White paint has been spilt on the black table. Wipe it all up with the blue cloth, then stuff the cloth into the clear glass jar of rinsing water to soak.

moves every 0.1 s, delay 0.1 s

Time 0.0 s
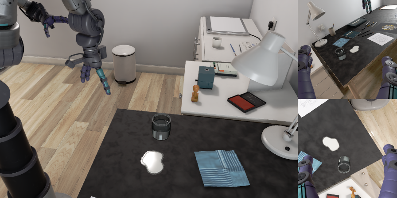C535 R463582390500600500425500566083t500450596i508549597m492549597e445491368 L412573478571517432431535437083t500550596i508451597m492451597e345529487

hold
R500500500500501500500
R502500501501504500500
R505501503502510499500
R508502505503516499500
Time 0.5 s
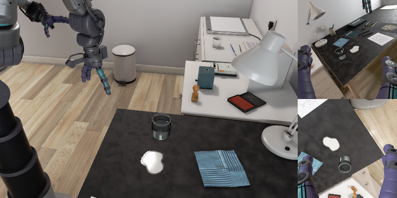C535 R464582390501600501430499572083t500450596i508549597m492549597e445491369 L412573478571517432431535437083t500550596i508451597m492451597e346529487

R511503507504523499500e507504502
R515503508505530499500e509505501
R518504509506536499500e510505503
R522505509507541499500e511506506
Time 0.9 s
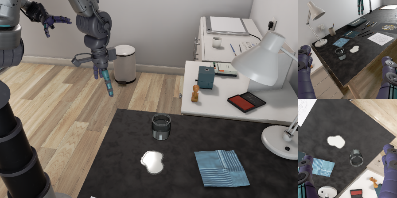C535 R470583394504600507466494594083t500450596i508549597m492549597e449493370 L412573478571517432431535437083t500550596i508451597m492451597e346529487

R526506509509546499500e512507506
R529506508511550499500e513509506
R531507507512554500500e513510506
R534507505513556500500e514511506
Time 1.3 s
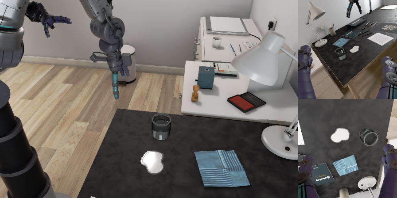C535 R482586398514598516536480591083t500450596i508549597m492549597e454496373 L412573478571517432431535437083t500550596i508451597m492451597e346529487

R536507503515558500500e514512506
R538507500516559500500e514512506
R538507497518559500500
R538506495519558499500
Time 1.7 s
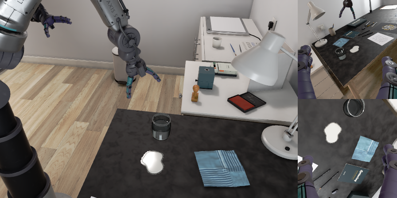C535 R498589398530593520590466526083t500450596i508549597m492549597e460502375 L412573478571517432431535437083t500550596i508451597m492451597e346529487

R537506492520556499500
R536505490521553498500
R534504488521549497500e511513503
R531503487521545496500e509513505
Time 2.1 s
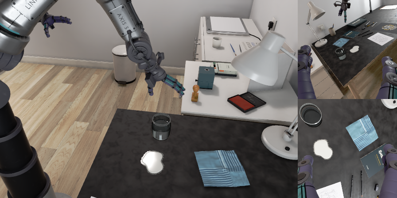C535 R516592393549585516573470438083t500450596i508549597m492549597e465508376 L412573478571517432431535437083t500550596i508451597m492451597e346529487

R528502487521541496500e508512504
R525501487519537496500
R521501487517531495500
R518501489515526495500e506509501
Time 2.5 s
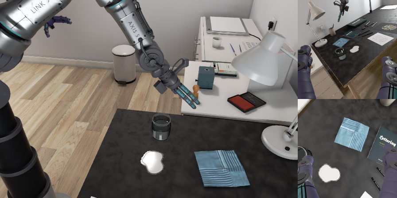C535 R525592388561579511535486407083t500450596i508549597m492549597e469512377 L412573478571517432431535437083t500550596i508451597m492451597e346529487

R514500491512520496500e504507502
R510499493509514497500e502504502
R506499495506509498500
R502500498503504499500
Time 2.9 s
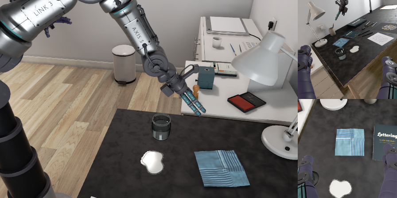C535 R530592385566575507512499401083t500450596i508549597m492549597e470515378 L412573478571517432431535437083t500550596i508451597m492451597e346529487

hold
hold
hold
R500501500 L500501500
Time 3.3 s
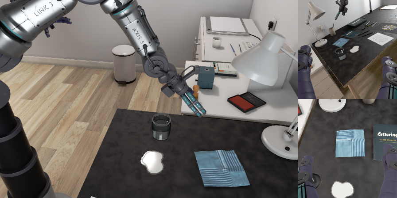C535 R530592385567574507511500401083t500450596i508549597m492549597e470515378 L412573478571517432431535437083t500550596i508451597m492451597e346529487

R500505500e500505501 L500505500e500505500
R500510500e499511501 L500510499e499511500
R500516500e499516500 L499516500e499517500
R500520500e500520500 L499520500e500520500
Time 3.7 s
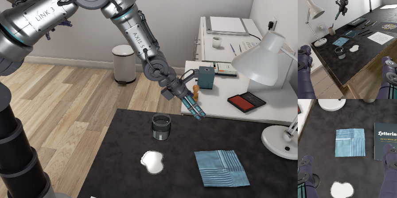C535 R530597385567574507511500401083t500450596i508549597m492549597e470519378 L412577478571517432431535437083t500550596i508451597m492451597e345533487

R500525499e502524500 L500525500e502523501
R500525500e502524500 L500525500e502523501
R500522500e501521500 L500522500e500521500
R499520499e500520500 L500520500e500520500
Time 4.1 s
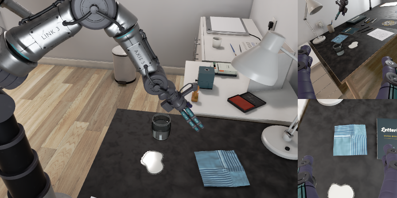C535 R530607385567574508511500401083t500450596i508549597m492549597e471529378 L412588478571517432431535437083t500550596i508451597m492451597e346543487

R499520499e500520500 L500520500e500521500
R500519500e500520500 L500519500e499520500
R500518500e499519500 L500518500e499519500
R500520500e500520500 L500519499e500520500
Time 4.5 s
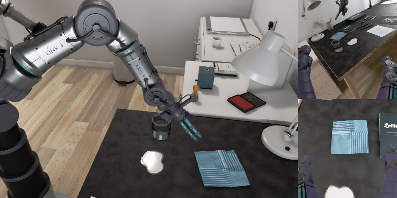C535 R530616385567574507511500401083t500450596i508549597m492549597e471537378 L412597478571517432431535437083t500550596i508451597m492451597e346551487

R500520500e500520500 L499520499e500520500
R500520500e500520500 L499521500e500520500
R499519500e499519499 L500519500e500520500
R499520500e499520499 L500519500e500520500
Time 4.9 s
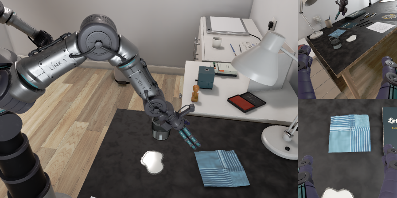C535 R530624385567574507511500401083t500450596i508549597m492549597e471546378 L412605478571517432431535437083t500550596i508451597m492451597e346560487

R500521499e500522500 L500521500e500521500
R500521499e500521500 L500521500e500521500
R500520500e500520500 L500520500e500521500
R500519500e500520500 L500520500e500520500
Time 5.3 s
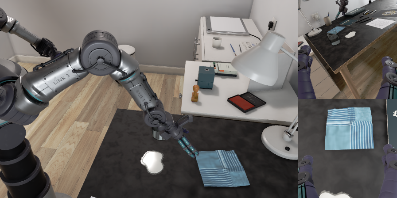C535 R530633385567574508511500401083t500450596i508549597m492549597e471555378 L412614478571517432431535437083t500550596i508451597m492451597e346569487

R500520500e500520500 L500521500e500520500
R500519500e500520500 L500519499e500519500
R500517500e499518500 L500516499e499518499
R500512500e497515500 L499512500e498515499
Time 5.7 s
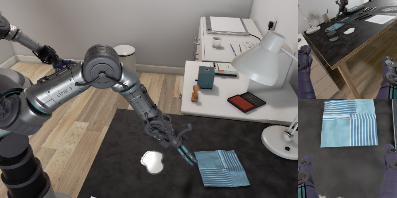C535 R530641385567574507511500401083t500450596i508549597m492549597e471563378 L412622478571517432431535437083t500550596i508451597m492451597e346577487

R500507500e498509500 L499507500e498509499
L500502500
hold
hold
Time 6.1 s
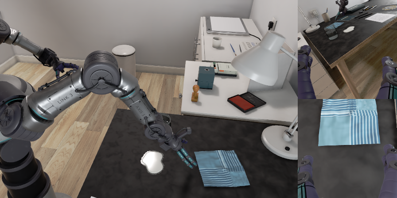C535 R530643385567574507511500401083t500450596i508549597m492549597e470566378 L412624478571517432431535437083t500550596i508451597m492451597e345579487

hold
hold
R503502500499500502500t500502500i500498500m500498500
R507506500499500505500t500509503i500493502m500493502
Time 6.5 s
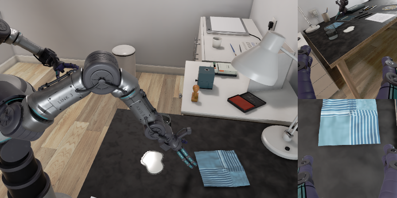C535 R531643385566575507511500401083t500451596i508549597m492549597e470566378 L412624478571517432431535437083t500550596i508451597m492451597e345579487

R513511501498499509500t500501500i500499500m500499500
R519516502497498512500t500506501i500496501m500496501
R523519502496498514500t500516502i500488502m500488502
R523519501496498515500t500501500i500499500m500499500
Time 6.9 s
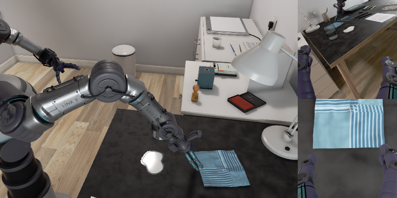C535 R538650386553585505513497401071t500459598i508542598m492542598e475576379 L412624478571517432431535437083t500550596i508451597m492451597e345579487

R518515501496499512500t500493498i500505498m500505498
R513512500497499508500
R509512500499499504500
R508514500
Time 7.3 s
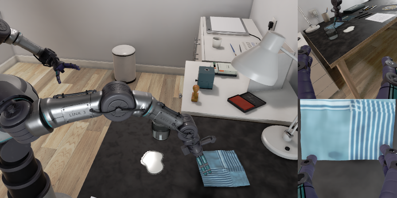C535 R544656386540591502516495401081t500453597i508546597m492546597e478590379 L412624478571517432431535437083t500550596i508451597m492451597e345579487

R506513501
R504510501
R502506500
hold
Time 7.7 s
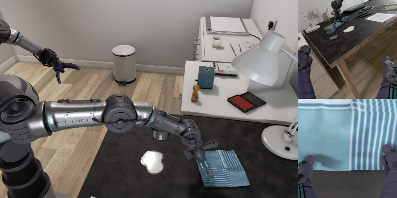C535 R546661386541591502516495401083t500452596i508547597m492547597e478598379 L412624478571517432431535437083t500550596i508451597m492451597e345579487

hold
hold
hold
R500501500
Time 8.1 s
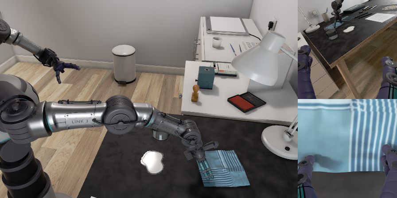C535 R546661386541591502516495401083t500452596i508547597m492547597e478598379 L412624478571517432431535437083t500550596i508451597m492451597e346579487

R500502500
hold
R500501500
R500502500
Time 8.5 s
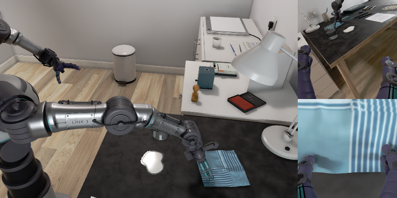C535 R546661386541591502516496401083t500452596i508547597m492547597e478599379 L412624478571517432431535437083t500550596i508451597m492451597e346579487

hold
R500502499
hold
R499502500t500501500
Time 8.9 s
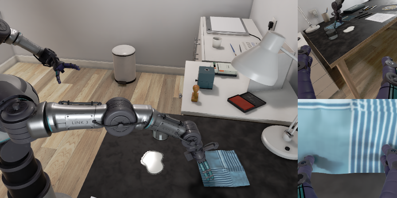C535 R546662386541591503516496401083t500451596i508547597m492547597e478600378 L412624478571517432431535437083t500550596i508451597m492451597e346579487

hold
Rt500502500
hold
Rt500505500i500496500m500496500
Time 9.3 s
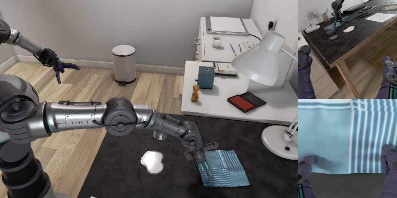C535 R546662386541591503516496401083t500452595i508547597m492547596e478600378 L412624478571517432431535437083t500550596i508451597m492451597e345579487

R500502500t500507501i500494500m500494500
R500503499m500494500
Rt500507501i500495500m500494500
Ri500495500m500493501
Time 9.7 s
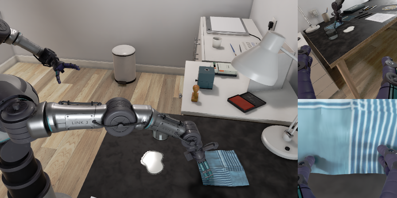C535 R546662386541591503516496401077t500453595i508541597m492544596e478600378 L412624478571517432431535437083t500550596i508451597m492451597e345579487

Rt500507501i500495500m500492501
R499503499t500507502i500495500m500492501
Rt500507501i500495500m500492501
R499504500t500508501i500495500m500492501
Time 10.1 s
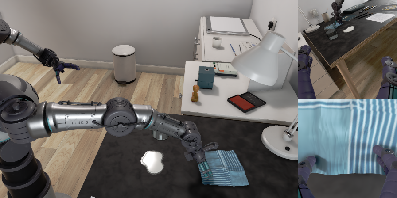C535 R546662386541591503516496401072t500455595i508535597m492541596e478600378 L412624478571517432431535437083t500550596i508451597m492451597e346579487

Ri500495500m500492501
R500503499i500495500
R500503499t500508501i500495500m500491501
Ri500495500
